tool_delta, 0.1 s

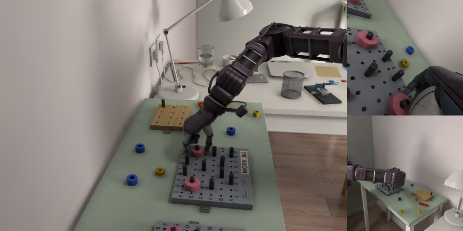R 51 505 757, 0 100 0, -95 0 -32, 27, tips 12 12 105, 12 67 105, 5 36 62, -9 34 54, -18 33 50. Base. Camera 538, -1 47 88, 100 3 0

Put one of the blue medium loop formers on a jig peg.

R500500486500500500499t500500500i500500500m500500500r500500500l500500500 B500500500
